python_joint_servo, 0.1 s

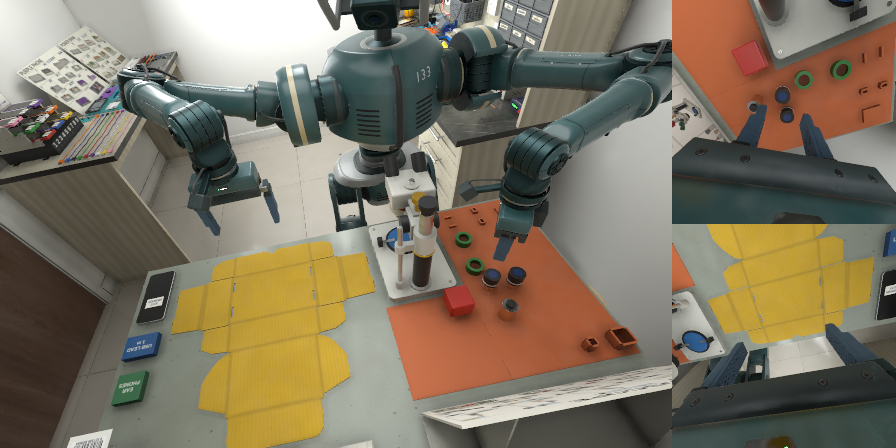R joints 1 109 15 123 -65 93 -144, 320 -358 246, 0 0 -100, 0 -100 0, 110. L joints 102 36 -97 107 -81 87 -55, 431 123 154, 0 0 -100, -83 56 0, 47. Torso joints 403. Base. Camera 775 -187 667, -69 0 -73, 15 98 -14
right.servo_j([0.016, 1.902, 0.270, 2.150, -1.139, 1.616, -2.510])
right.gripper.move(0.110)
left.servo_j([1.772, 0.635, -1.701, 1.861, -1.420, 1.515, -0.956])
left.gripper.move(0.047)
torso.move(0.403)
base.move(0.000, 0.000, 0.000)

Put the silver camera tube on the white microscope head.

right.servo_j([0.015, 1.902, 0.269, 2.150, -1.139, 1.616, -2.511])
left.servo_j([1.716, 0.600, -1.739, 1.729, -1.468, 1.467, -0.653])
